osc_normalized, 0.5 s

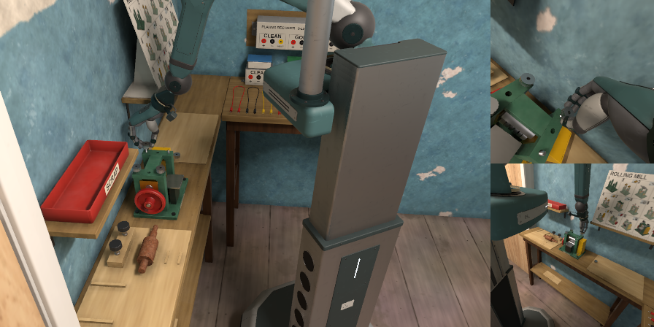R 323 489 184, 4 -2 -100, 43 90 0, 17, tips 16 30 124, 24 61 125, 6 62 125. Base. Camera -790 652 890, 74 -33 -58, -39 -92 2

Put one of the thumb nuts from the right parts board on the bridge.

[0.001, 0.003, -0.056, 0.000, 0.000, 0.000, 0.97, 0.000, 0.000, 0.000, 0.000, 0.000, 0.000, 0.000, 0.000, 0.000, 0.000, 0.000, 0.000]
